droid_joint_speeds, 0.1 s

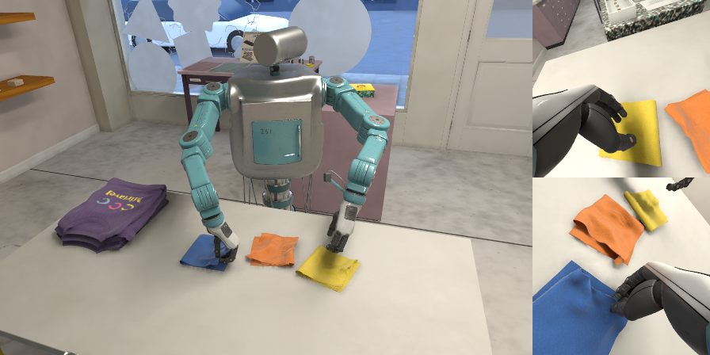R joints 81 14 -72 33 80 -74 -52, 627 -209 831, -15 -36 -92, 36 85 -39, 2, tips 15 38 125, 21 55 125, 4 55 125. L joints 86 20 -78 48 85 -62 28, 662 128 900, -31 -32 -90, -95 10 29, 34, tips 15 -22 124, 21 -71 125, 4 -71 125. Torso joints 277. Base. Camera 1570 -64 1618, -88 1 -48, 3 100 -4

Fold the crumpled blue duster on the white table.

[-0.02, 0.05, 0.06, 0.07, 0.04, 0.04, -0.01, 0.87, -0.001, -0.031, -0.001, -0.001, 0.015, 0.000, 0.000, 0.013, -0.003, 0.00, 0.00, 0.00, 0.00, 0.00, 0.00, 0.00, 0.64, 0.000, 0.000, 0.000, 0.000, 0.000, 0.000, 0.000, 0.000, 0.000, 0.000, 0.000, 0.000, 0.00]
